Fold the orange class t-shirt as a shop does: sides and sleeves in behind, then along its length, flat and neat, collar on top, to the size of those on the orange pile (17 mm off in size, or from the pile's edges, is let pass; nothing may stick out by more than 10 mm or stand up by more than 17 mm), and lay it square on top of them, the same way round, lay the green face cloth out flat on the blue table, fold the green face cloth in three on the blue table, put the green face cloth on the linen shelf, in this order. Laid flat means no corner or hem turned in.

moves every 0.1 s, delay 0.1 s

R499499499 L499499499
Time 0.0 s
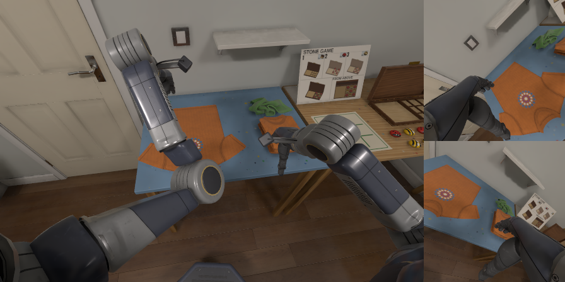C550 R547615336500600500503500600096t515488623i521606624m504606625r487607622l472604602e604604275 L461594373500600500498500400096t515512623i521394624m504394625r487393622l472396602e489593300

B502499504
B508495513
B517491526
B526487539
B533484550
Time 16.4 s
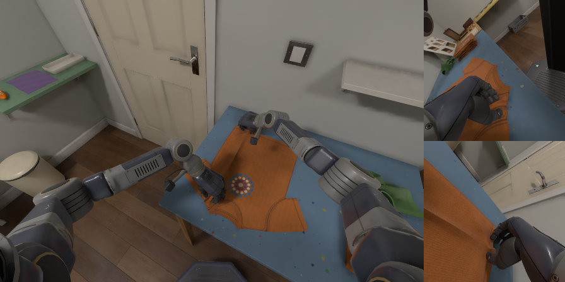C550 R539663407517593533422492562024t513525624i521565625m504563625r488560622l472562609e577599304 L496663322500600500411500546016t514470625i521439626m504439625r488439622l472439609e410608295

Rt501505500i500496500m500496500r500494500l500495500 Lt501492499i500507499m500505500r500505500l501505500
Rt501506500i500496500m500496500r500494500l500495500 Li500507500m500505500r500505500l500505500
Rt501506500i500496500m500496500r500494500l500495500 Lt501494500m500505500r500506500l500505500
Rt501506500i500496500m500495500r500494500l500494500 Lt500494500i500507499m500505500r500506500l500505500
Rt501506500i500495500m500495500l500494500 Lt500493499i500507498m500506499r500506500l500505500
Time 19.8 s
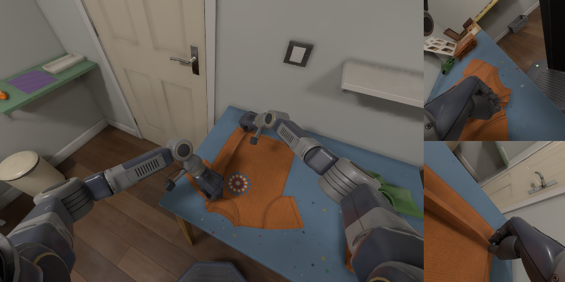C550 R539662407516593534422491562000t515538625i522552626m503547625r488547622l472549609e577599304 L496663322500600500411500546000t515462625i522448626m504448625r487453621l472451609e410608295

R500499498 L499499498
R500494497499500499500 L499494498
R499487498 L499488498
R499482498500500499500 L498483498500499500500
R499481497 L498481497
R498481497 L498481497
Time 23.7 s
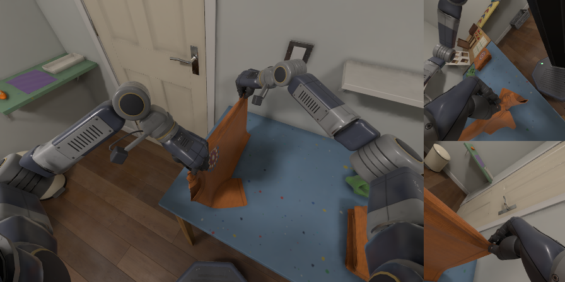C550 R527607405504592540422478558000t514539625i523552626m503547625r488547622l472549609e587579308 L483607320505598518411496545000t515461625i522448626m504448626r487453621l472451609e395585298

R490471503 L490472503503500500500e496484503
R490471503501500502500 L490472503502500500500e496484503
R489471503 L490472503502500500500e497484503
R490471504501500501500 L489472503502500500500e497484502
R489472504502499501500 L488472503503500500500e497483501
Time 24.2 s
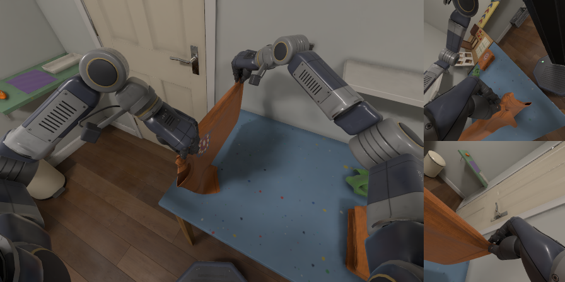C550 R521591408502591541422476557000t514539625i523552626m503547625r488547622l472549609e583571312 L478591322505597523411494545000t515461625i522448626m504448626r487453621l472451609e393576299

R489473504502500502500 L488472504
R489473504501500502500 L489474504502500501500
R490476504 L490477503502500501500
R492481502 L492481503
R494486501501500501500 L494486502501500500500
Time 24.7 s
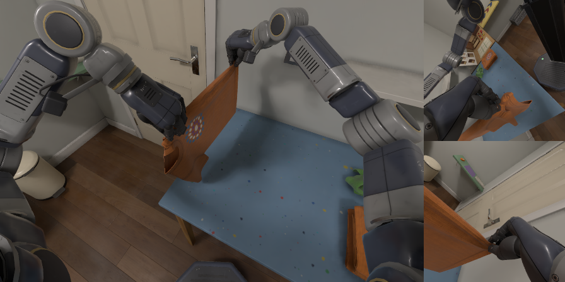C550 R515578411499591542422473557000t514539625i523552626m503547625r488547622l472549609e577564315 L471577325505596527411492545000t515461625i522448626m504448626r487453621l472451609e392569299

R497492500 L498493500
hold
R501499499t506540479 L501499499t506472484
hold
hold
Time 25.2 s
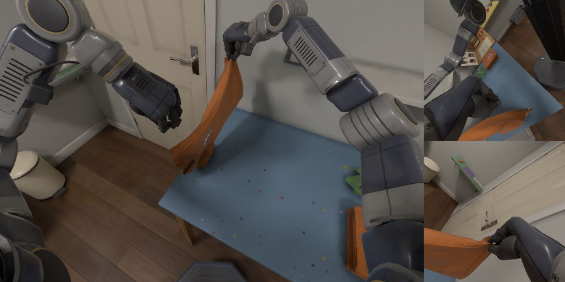C550 R514575411499590543422472556000t514540625i523552626m503547625r488547622l472549609e576563316 L470575326505596527411492545000t513450621i522453625m504450624r487453621l472451609e392568299

Lt503494498i499504498m501503499r500496500l500499500
Lt503495498l500496500
Lt503494498
Lt505478488i497514493m501508496
Lt504482490i499511495m500506497
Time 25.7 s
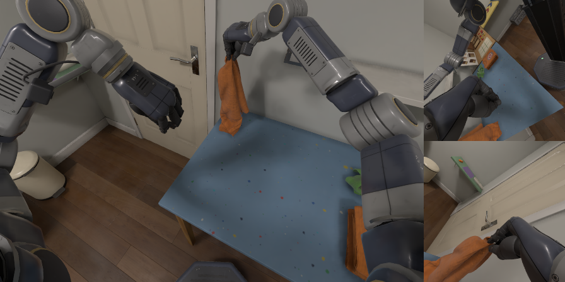C550 R514575411498590543422472556000t513540625i523552626m503547625r488547622l472549609e576563316 L470575326505596527411492545000t513450622i522452625m504450625r487449621l472447609e392568299

Lt502490495i499506498m500504499
Lt500499498i498501500m499502500
Lt498510502i497495501m500499501
Li499497501
Lt499506502i500498501
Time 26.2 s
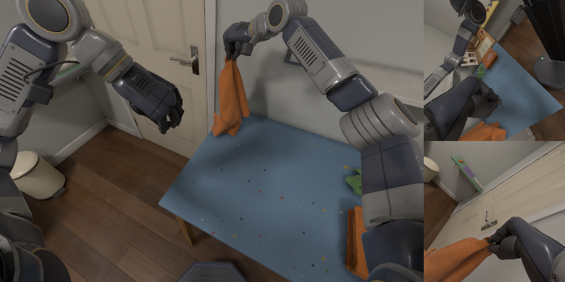C550 R514575411498590543422472556000t513540625i523552626m503547625r488547622l472549609e576563316 L470575326505596527411492545000t514450620i523452625m503451625r487449621l472447609e392568299

Lt499504501
Lt499505501
Lt498505501i501498501
Lt498506501
Li501498501m499498501
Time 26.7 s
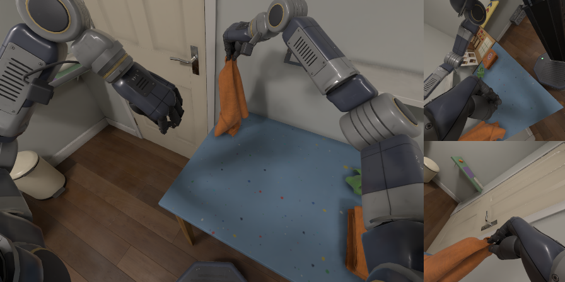C550 R514575411498590543422472556000t513540625i523552626m503547625r488547622l472549609e576563316 L470575326505596527411492545000t514451620i524451625m503451625r487449621l472447609e392568299

Lt497506501i501497501
hold
Lt497506501i502497501
hold
hold
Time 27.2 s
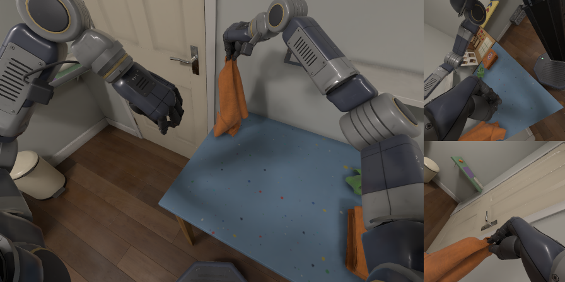C550 R514575411498590543422472556000t513540625i523552626m503547625r488547622l472549609e576563315 L470575326505596527411492545000t514452619i525449626m503451625r487449621l472447609e392568299

hold
Li499500500
Lt499489495i497507497m501504498
Lt501477488i496515494m501507496
Lt502472484i496517492m501509495
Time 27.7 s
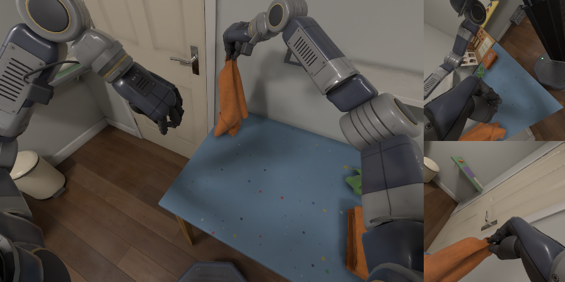C550 R514575411498590543422472556000t513540625i523552626m503547625r488547622l472549609e576563315 L470575326505596527411492545000t512452618i525455624m502448626r487449621l472447609e392568299

Lt501482490i497507496m502508496
Lt499498500i499500500m502505498
L500500498t499506504i502498501m502503499
L501506499502500499500t496518508i501488504m501494502r499489503l498491502
L501514499503500497500t494538510i502467506m499473503r498469504l496474502e496512493
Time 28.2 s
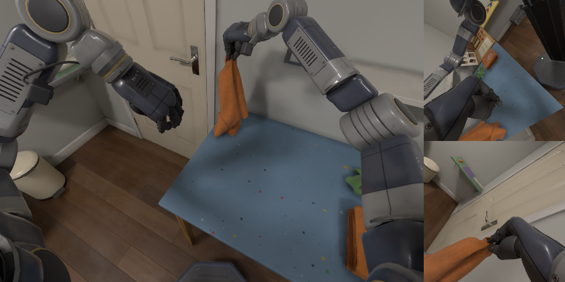C550 R514575411498590543422472556000t513540625i523552626m503547625r488547622l472549609e576563316 L470576326505596528411492545000t513443615i523455624m502448626r487447622l472445610e391569299

L502523500504500496500t494562509i502447503m498457502r499457502l500457496
L502528501505500495500t494556505i502456501m501457499r501466499l501467495
L503530502505501494500t502536498i499474497r502482498l502481495
L504530503505501494500t504515497i497489497m503488497r501489497l502492497
L505529504505500495500t505506499l502495498e500529485
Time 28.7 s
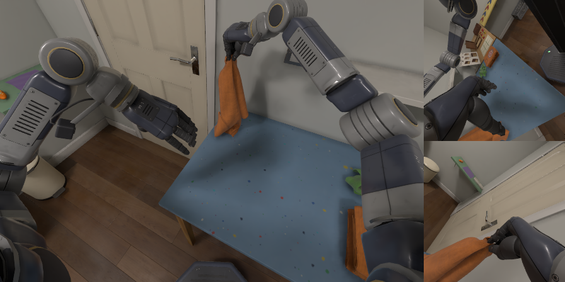C550 R514575411499590543422472556000t513540625i523552626m503547625r488547622l472549609e576563316 L472591328515592536411497545092t509508624i524401627m503400626r487403623l471402606e390585291

L505529504505500495500l502497498e500527483
L506529505506500496500t503499501i499497499
L506528505506500496500
L506527506505501496500
L506527506505501497500t501499500
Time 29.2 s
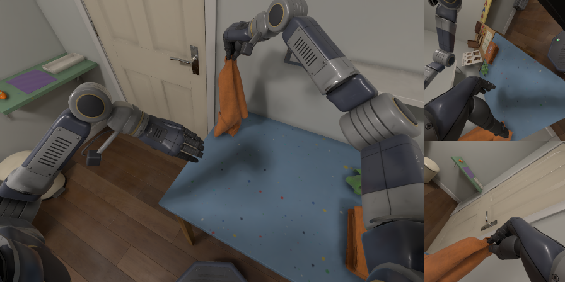C550 R514575411498590543422472556000t513540625i523552626m503547625r488547622l472549609e576563316 L475607332522587545411499545093t513508624i522401626m504398626r487398622l472400604e392600282

L507527507505500497500
L508526508505500497500t501500500i499498499e507518487
L509526509505500497500e507515489
L509526510505500498500t501500500
L509525512505500498500
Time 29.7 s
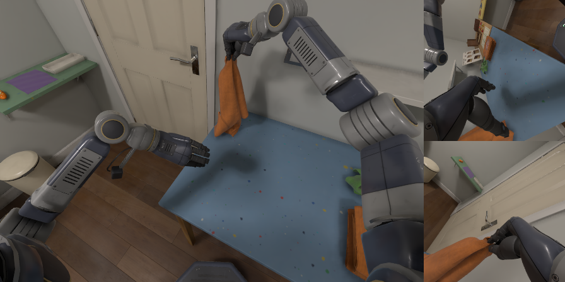C550 R514575411499590543422472556000t513540625i523552626m503547625r488547622l472549609e576563316 L480622337527581553411500545092t514508624i521403627m504398626r487398622l472399604e396610275

L510524513505500498500
L511522513505500498500
L510520512504500498500
L508516510503500498500
L506512507503500498500
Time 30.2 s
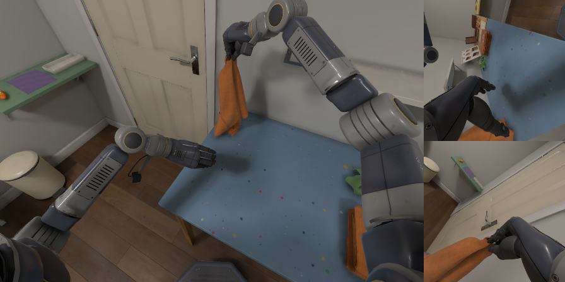C550 R514575411498590543422472556000t513540625i523552626m503547625r488547622l472549609e576563316 L485633345530575559411500545092t514508624i521404627m504398626r487398622l472399604e402616273

L504506503
L501501500
hold
hold
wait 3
R500494496 L497499497
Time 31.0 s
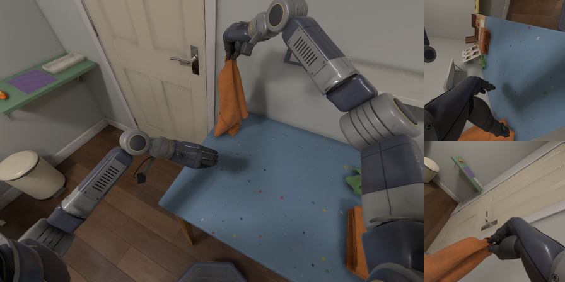C550 R514575411498590543422472556000t513540625i523552626m503547625r488547622l472549609e576563316 L486635346530574560411500545092t514508624i521404627m504398626r487398622l472399604e403617273

R499487493 L494499495
R499480490e501488500 L491499492
R498477487e502485500 L488499491
R498477485499500499500 L488500490
R498478485 L489500491
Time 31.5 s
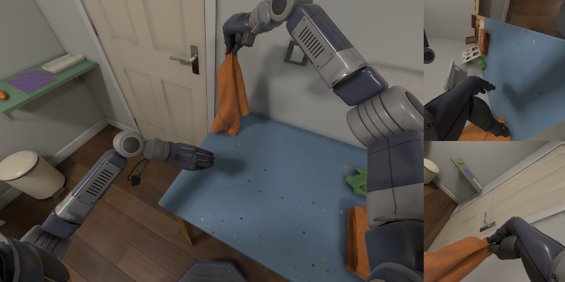C550 R513566407499590543422472556000t513540625i523552626m503547625r488547622l472549609e577557315 L481634343530574560411500545092t514508624i521404627m504398626r487398622l472399604e402619267

R498480485 L489499491e495498491
R499483485 L490499492
R498487483 L491500492
R498490482 L492499492
R499491481 L492499492499500501500
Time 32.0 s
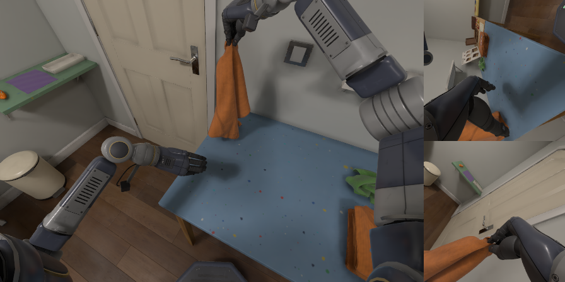C550 R512557399499591542422473557000t513540625i523552626m503547625r488547622l472549609e581553313 L475635339530574560411500545092t514508624i521404627m504398626r487398622l472399604e400619261

R498492480499500501500 L493499492
R498493479 L493499493
R498494477e509495495 L493499493
R499494476e512495493 L494499493499500500500
R499494475 L494498493
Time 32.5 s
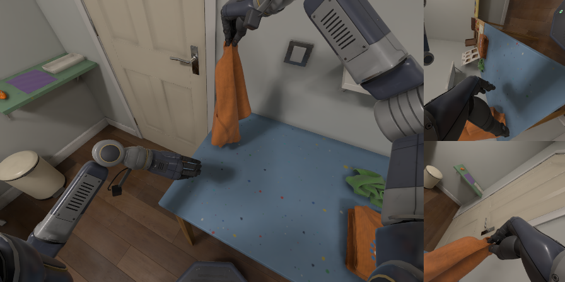C550 R511554388499591541422473557000t513540625i523552626m503547625r488547622l472549609e586551310 L471634335530575559411500545092t514508624i521404627m504398626r487398622l472399604e399619257

R498495475 L494498493499500501500
R498496475499500500500 L494499494
R498495475 L494499494
R498495474499500501500 L495498494499500500500
R498496474e508496494 L495498494
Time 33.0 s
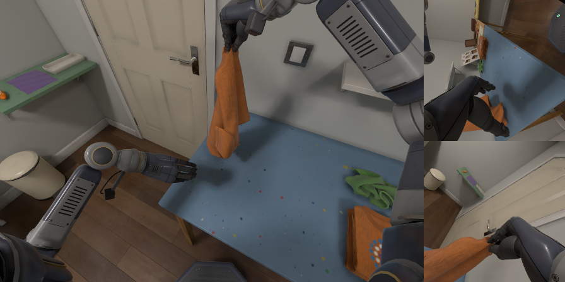C550 R510552375498591541423473557000t513540625i523552626m503547625r488547622l472549609e591551308 L468634332529576558411500545092t514508624i521404627m504398626r487398622l472399604e399619253

R498497474e507494494 L495499494
R498498474499500500500e506496495 L495499494
R498498475e505498496 L495499494500500501500
R498498476499499500500e505498496 L495499494
R497499475499499501500e504497496 L496499494
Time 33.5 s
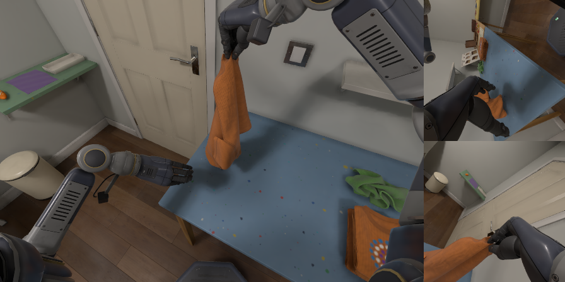C550 R509550361498592540423473557000t513540625i523552626m503547625r488547622l472549609e595548305 L465634330529576558411499545092t514508624i521404627m504398626r487398622l472399604e398619250

R497499475498500501500 L496500494
R497499476 L496500494
R497499476 L496499495
R497500476499500500500 L497499495
R497499478 L497500495
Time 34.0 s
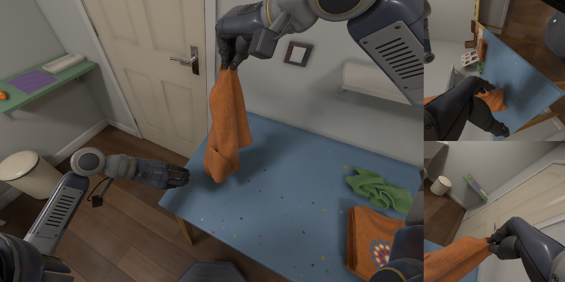C550 R507550348497592538423474558000t513540625i523552626m503547625r488547622l472549609e597547303 L463633327529577558411499545092t514508624i521404627m504398626r487398622l472399604e398619247

R497499480498500501500 L497500495
R497499483 L498499496
R498499487e502496498 L498499497
hold
R500500497
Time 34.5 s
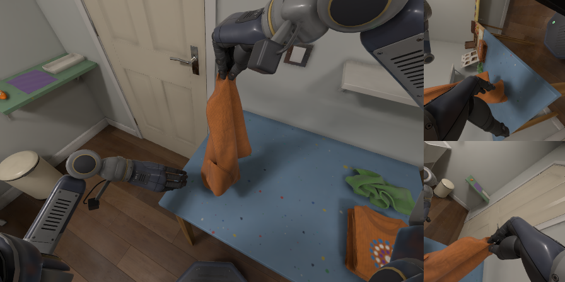C550 R505550340496593536423474558000t513540625i523552626m503547625r488547622l472549609e597545302 L461634325529577558411499545092t514508624i521404627m504398626r487398622l472399604e399619245

L501500499
hold
hold
hold
hold
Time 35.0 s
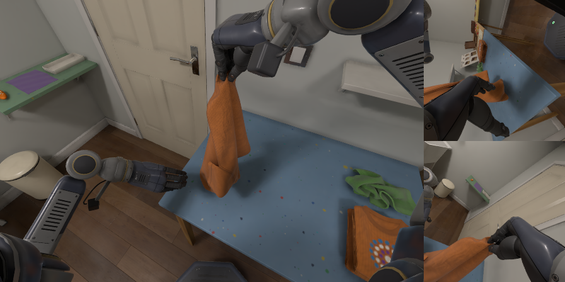C550 R505551340496593536423474558000t513540625i523552626m503547625r488547622l472549609e597545302 L461634325529577558411499545092t514508624i521404627m504398626r487398622l472399604e399620245

hold
hold
hold
hold
hold
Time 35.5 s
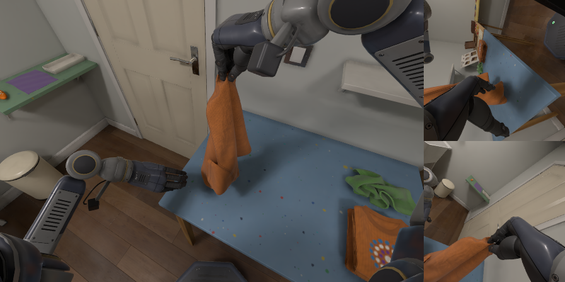C550 R505551340496593536423474558000t513540625i523552626m503547625r488547622l472549609e597545302 L461634325529577558411499545092t514508624i521404627m504398626r487398622l472399604e399620245

hold
hold
hold
hold
hold
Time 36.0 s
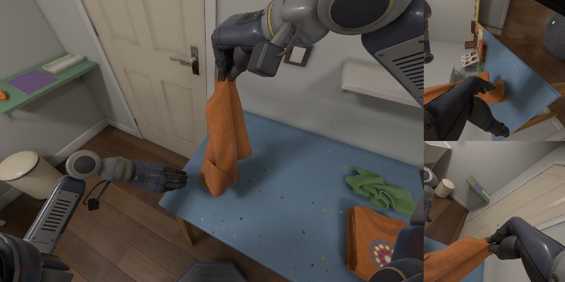C550 R505551340496593536423474558000t513540625i523552626m503547625r488547622l472549609e597545302 L461634325529577558411499545092t514508624i521404627m504398626r487398622l472399604e399619245

hold
hold
hold
hold
hold
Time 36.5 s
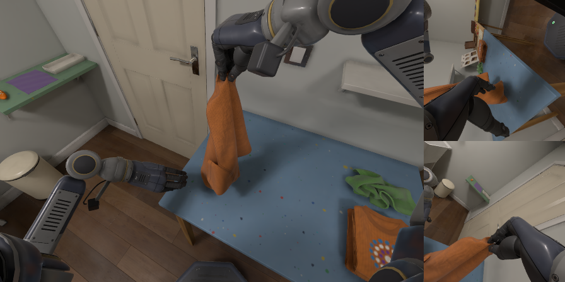C550 R505551340496593536423474558000t513540625i523552626m503547625r488547622l472549609e597545302 L461634325529577558411499545092t514508624i521404627m504398626r487398622l472399604e399619245

hold
hold
hold
hold
hold
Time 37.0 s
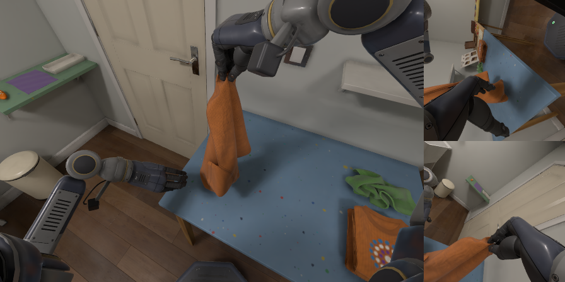C550 R505551340496593536423474558000t513540625i523552626m503547625r488547622l472549609e597545302 L461634325529577558411499545092t514508624i521404627m504398626r487398622l472399604e399620245

hold
hold
hold
hold
hold
hold
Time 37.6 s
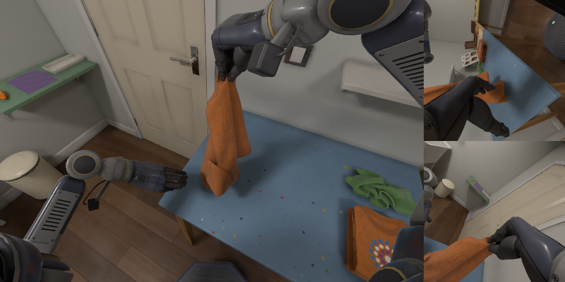C550 R505551340496593536423474558000t513540625i523552626m503547625r488547622l472549609e597545302 L461634325529577558411499545092t514508624i521404627m504398626r487398622l472399604e399620245

hold
hold
hold
hold
R502498500500502501500
R503497501500505502500
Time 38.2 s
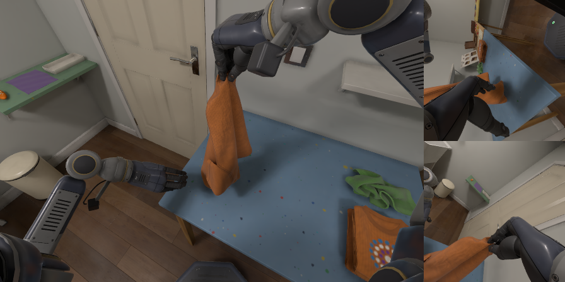C550 R505551340496593536423474559000t513540625i523552626m503547625r488547622l472549609e597545302 L461634325529577558411499545092t514508624i521404627m504398626r487398622l472399604e399620245

R504496502501509503500
R505495503501511504500e497500502
R505495503500511504500e494505506
R505496504500512505500
R505496504501512505500
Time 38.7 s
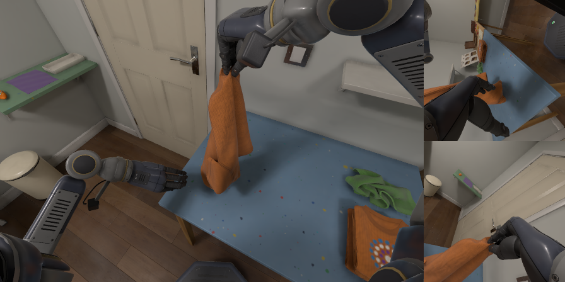C550 R508548342496593537437469571000t513540625i523552626m503547625r488547622l472549609e596545303 L461633325529577558411499545092t514508624i521404627m504398626r487398622l472399604e398619245

R506496503501512504500
R506496503500512504500e495499504
R505496503500511504500e492505508
R504496504500511504500e492503507
R505496504500512504500e496497503
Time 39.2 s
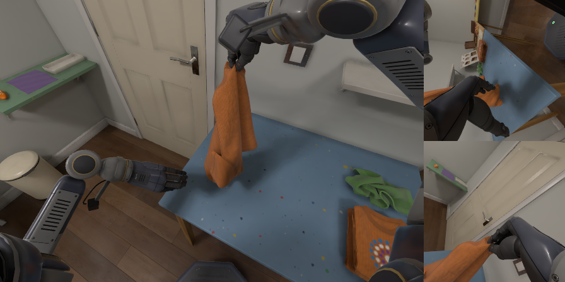C550 R510547345497592538457464583000t513541625i523552626m503547625r488547622l472549609e593544305 L461633325529577558411499545092t514508624i521404627m504398626r487398622l472399604e398620245

R505497503501512505500e497495501
R505497502501511505500e497494500
R505498502500511504500
R505498503500512504500
R505498503500512505500
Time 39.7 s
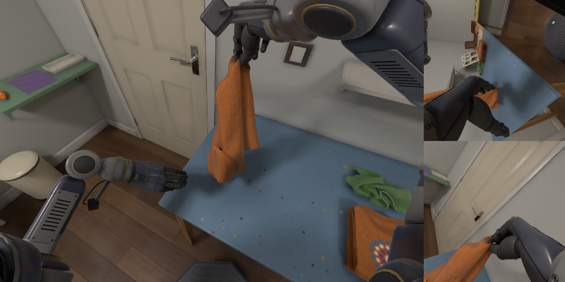C550 R513545347497592539480461590000t513541625i523552626m503547625r488547622l472549609e591541305 L461633325529577558411499545092t514508624i521404627m504398626r487398622l472399604e398619245

R504499503500511505500
R505499503501511505500e493501505
R505499503501512505500
R505499503500512505500
R505499503500511505500
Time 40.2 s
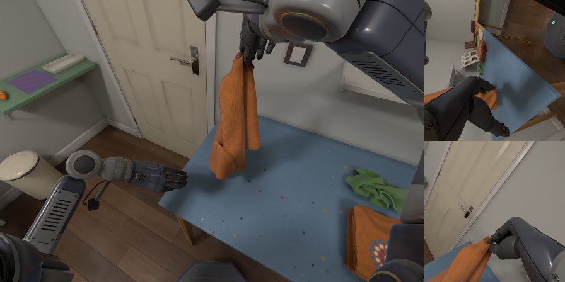C550 R515545350497591540504460591000t513541625i523552626m503547625r488547622l472549609e587540307 L461634325529577558411499545092t514508624i521404627m504398626r487398622l472399604e399619245

R505499502500511505500
R505499502500511505500
R505499503500511505500
R505499503500511505500
R505499503501511505500
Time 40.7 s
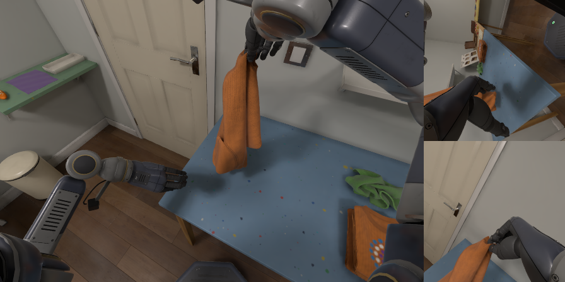C550 R518545352496591541527462588000t513541625i523552626m503547625r488547622l472549609e584539309 L461634325529577558411499545092t514508624i521404627m504398626r487398622l472399604e399619245

R505499503501512505500
R505499502500512505500
R504499502500511505500e494495501
R504499502500510505500e497491498
R504499501500507503500e499493498
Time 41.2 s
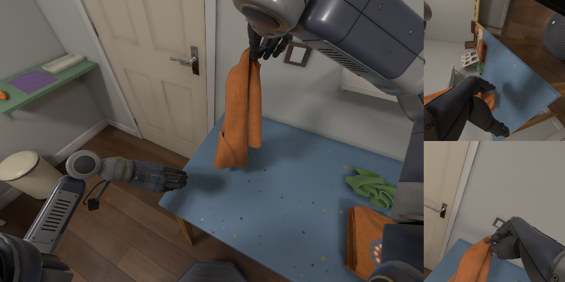C550 R520545354497591542549465580000t513541625i523552626m503547625r488547622l472549609e581536309 L461634325529577558411499545092t514508624i521404627m504398626r487398622l472399604e399619245

Re500497499
hold
hold
hold
hold
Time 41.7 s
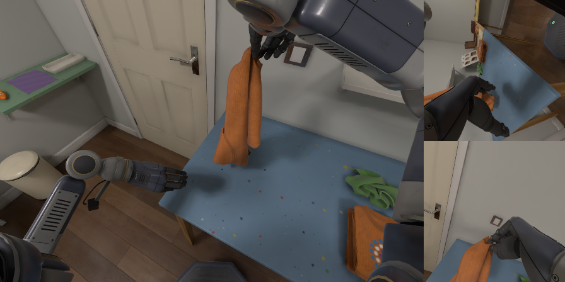C550 R521545355497591542553466578000t513541625i523552626m503547625r488547622l472549609e581536309 L461634325529577558411499545092t514508624i521404627m504398626r487398622l472399604e399619245

R500500498
R501501498
R501500499
hold
hold
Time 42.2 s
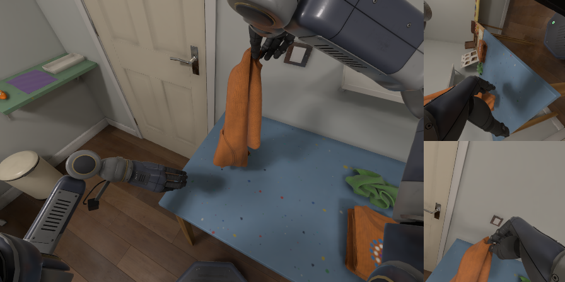C550 R521545355497591542553466578000t513541625i523552626m503547625r488547622l472549609e581536309 L461634325529577558411499545092t514508624i521404627m504398626r487398622l472399604e399619245

hold
hold
Lm500502500
Lt501501500i499494498m500517498r500508501l500501501
Lt501503500i497492498m501543484r501536494l501516505
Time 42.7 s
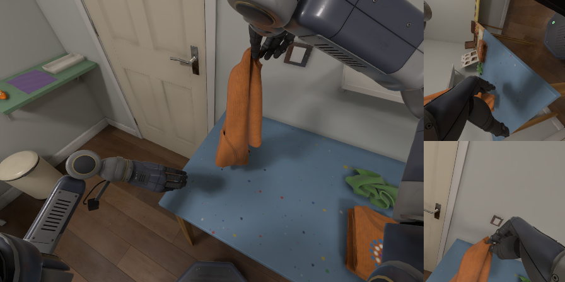C550 R521545355497591542553466578000t513541625i523552626m503547625r488547622l472549609e581536309 L461634325529577558411499545091t514508624i521404627m504400625r487399622l472399604e399619245

Lt500504499i495491497m502553461r502556472l505549497
Lt500503499m502538454r503550448l507561471
Lm502516465r502525454l505541453
Lr501506473l502515461
Lm500501495l500500483
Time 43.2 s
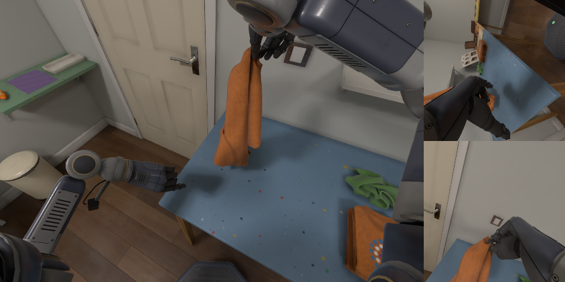C550 R521545355497591542553466578000t513541625i523552626m503547625r488547622l472549609e581536309 L461634325529577558411499545071t515512623i516395624m506456577r490460572l479462571e399619245

Lr500500497l501500497
Lr500500498l501500498
L503498499
L509495500502500499500r500500499l500500498
L517492502504500497500
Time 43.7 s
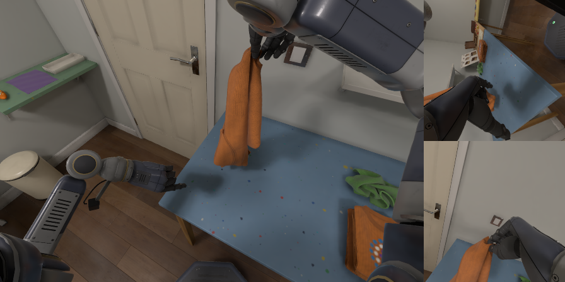C550 R521545355497591542553466578000t513541625i523552626m503547625r488547622l472549609e581536309 L463633326529576558411499545071t515512623i516395624m506457574r490460566l479462561e399620246

L523490503505500497500l500500499
L526488504506500497500
L527488504506500497500l500499499
L527488503507500496500
L527488503507500496500e506504510
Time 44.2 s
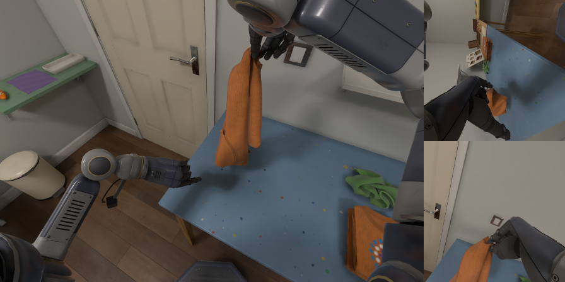C550 R521545355497591542553466578000t513541625i523552626m503547625r488547622l472549609e581536309 L477626329534567566411500545071t515512623i516395624m506457574r490460566l479461560e403623250

L527488504506500497500e505503513
L526487504506500497500e508504513
L526488503506500496500e509505511
L524489503506500496500
L520490503506500497500
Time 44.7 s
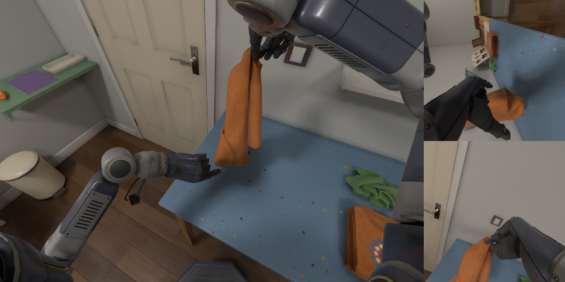C550 R521545355497591542553466578000t513541625i523552626m503547625r488547622l472549609e581536309 L491620332537557573411501545071t515512623i516395624m506457574r490460566l478461560e407625257

L516492502504500498500
L510495500502500499500
L504498499501500499500
hold
hold
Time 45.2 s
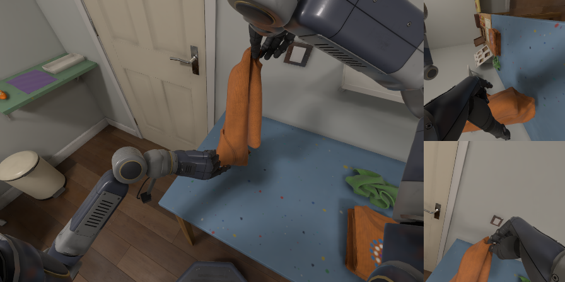C550 R521545355497591542553466578000t513541625i523552626m503547625r488547622l472549609e581536309 L496617333539553575411501545071t515512623i516395624m506457574r490460566l478461560e409626259

hold
L502503502t500491501i499504501
L505506506t500493502i499507502
L507508509t500486503i500509503m500500499r500500499l500500499
L508509512501500501500t500496500i500505500m500499500r500499500
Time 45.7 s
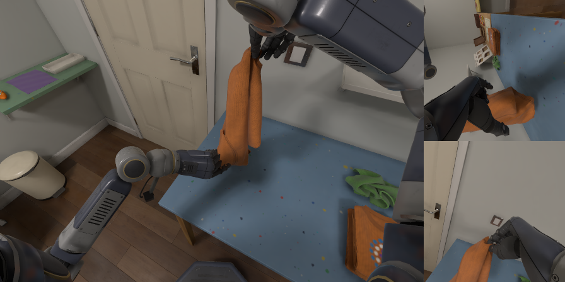C550 R521545355497591542553466578000t513541625i523552626m503547625r488547622l472549609e581536309 L498620335539553575411501545060t515504625i515401626m506457574r490460566l478461560e410626261

L509510513t500489501i500511502m500500499r500500499
L509510512t501478501i501523502m500500497r500500497l501500498
L508510511t501464498i502534498r500500497l501499497
L508509510t502469497i502527497m500500497r500500497
L506507508t499502498i499496496m500500503r500500502l500500502
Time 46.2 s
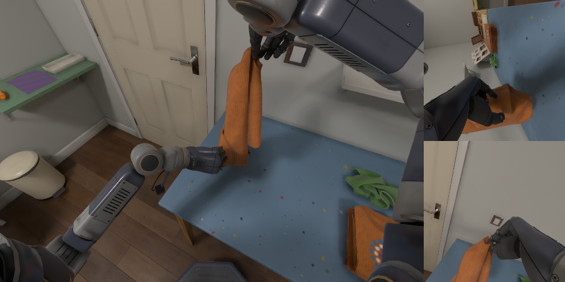C550 R521545355497591542553466578000t513541625i523552626m503547625r488547622l472549609e581536309 L502626342538553575411500545006t516469625i517439627m506456571r490460563l479460557e412625267

L504504505501500500500t499522500i498476499m500500502r500500502l500501503
L503502502t498532500i498467499m500500502
Lt499524500i499476500m500500501r500500501
Li500487499r500500501
Lt500506500
